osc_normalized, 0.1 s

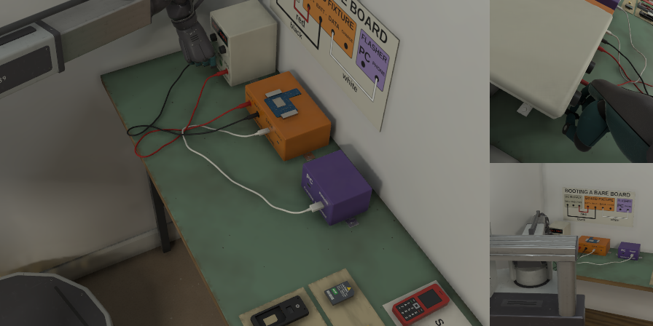R 813 40 884, 36 30 -88, -23 -89 -39, 0, tips 18 38 104, 19 56 103, 7 32 71, -8 29 64, -17 31 57. Camera -9 -1044 1994, 44 50 -75, 74 -67 -1

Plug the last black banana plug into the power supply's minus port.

[0.011, 0.000, -0.004, -0.015, -0.051, -0.009, 0.99, 0.006, 0.012, -0.012, 0.002, -0.007, -0.013, 0.000, 0.000, 0.000, 0.000, 0.000, 0.000, 0.003, 0.000, -0.007]
